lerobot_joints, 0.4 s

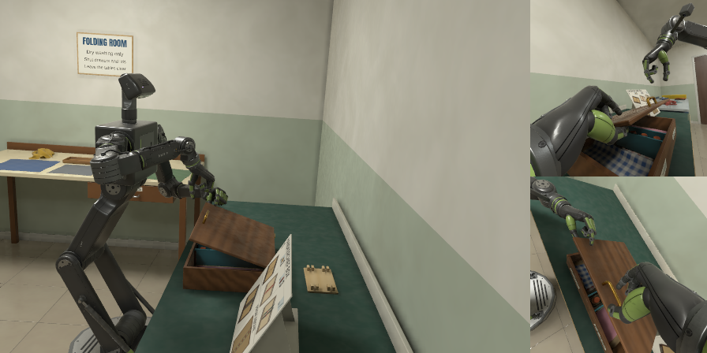R joints 86 71 -74 124 92 -70 14, 396 -220 283, -12 -3 -99, 74 66 -11, 19, tips 15 23 124, 15 71 125, 6 43 74, -10 40 66, -21 39 59. L joints 6 26 -29 110 105 -27 -45, 408 -21 185, 12 -89 -44, -62 27 -73, 12, tips 15 -28 124, 15 -65 125, 6 -44 74, -10 -40 66, -21 -39 59. Torso joints 477. Base. Camera 826 -1886 777, -10 97 -23, 99 12 6
{"right_j1.pos": 85.9, "right_j2.pos": 70.7, "right_j3.pos": -74.1, "right_j4.pos": 123.8, "right_j5.pos": 91.9, "right_j6.pos": -70.2, "right_j7.pos": 13.6, "right_grip.pos": 20, "right_thumb_x.pos": 15.0, "right_thumb_y.pos": 22.6, "right_thumb_z.pos": 124.2, "right_index_x.pos": 15.4, "right_index_y.pos": 70.9, "right_index_z.pos": 125.1, "right_middle_x.pos": 6.3, "right_middle_y.pos": 43.3, "right_middle_z.pos": 74.5, "right_ring_x.pos": -9.9, "right_ring_y.pos": 40.3, "right_ring_z.pos": 65.8, "right_little_x.pos": -21.1, "right_little_y.pos": 39.0, "right_little_z.pos": 59.4, "left_j1.pos": 5.6, "left_j2.pos": 25.6, "left_j3.pos": -29.4, "left_j4.pos": 110.2, "left_j5.pos": 105.4, "left_j6.pos": -26.8, "left_j7.pos": -44.5, "left_grip.pos": 12, "left_thumb_x.pos": 15.1, "left_thumb_y.pos": -27.8, "left_thumb_z.pos": 124.5, "left_index_x.pos": 15.2, "left_index_y.pos": -65.1, "left_index_z.pos": 125.4, "left_middle_x.pos": 6.2, "left_middle_y.pos": -43.7, "left_middle_z.pos": 74.4, "left_ring_x.pos": -10.0, "left_ring_y.pos": -40.2, "left_ring_z.pos": 65.9, "left_little_x.pos": -21.4, "left_little_y.pos": -39.0, "left_little_z.pos": 59.4, "t1.pos": 477.4, "forward.pos": 0.0, "left.pos": 0.0, "turn_left.pos": 0.0}

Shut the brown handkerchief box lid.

{"right_j1.pos": 84.7, "right_j2.pos": 61.2, "right_j3.pos": -77.3, "right_j4.pos": 112.7, "right_j5.pos": 88.5, "right_j6.pos": -75.7, "right_j7.pos": 21.6, "right_grip.pos": 14, "right_thumb_x.pos": 15.0, "right_thumb_y.pos": 25.9, "right_thumb_z.pos": 123.7, "right_index_x.pos": 15.5, "right_index_y.pos": 67.8, "right_index_z.pos": 124.6, "right_middle_x.pos": 6.3, "right_middle_y.pos": 43.3, "right_middle_z.pos": 74.6, "right_ring_x.pos": -10.0, "right_ring_y.pos": 40.1, "right_ring_z.pos": 64.9, "right_little_x.pos": -20.8, "right_little_y.pos": 39.0, "right_little_z.pos": 59.5, "left_j1.pos": 5.7, "left_j2.pos": 25.9, "left_j3.pos": -29.7, "left_j4.pos": 110.5, "left_j5.pos": 104.9, "left_j6.pos": -26.4, "left_j7.pos": -43.8, "left_grip.pos": 9, "left_thumb_x.pos": 16.0, "left_thumb_y.pos": -31.4, "left_thumb_z.pos": 124.0, "left_index_x.pos": 15.0, "left_index_y.pos": -64.7, "left_index_z.pos": 125.5, "left_middle_x.pos": 6.1, "left_middle_y.pos": -43.8, "left_middle_z.pos": 74.7, "left_ring_x.pos": -10.0, "left_ring_y.pos": -40.2, "left_ring_z.pos": 65.6, "left_little_x.pos": -21.2, "left_little_y.pos": -39.0, "left_little_z.pos": 59.4, "t1.pos": 477.3, "forward.pos": 0.1, "left.pos": -0.1, "turn_left.pos": 0.0}
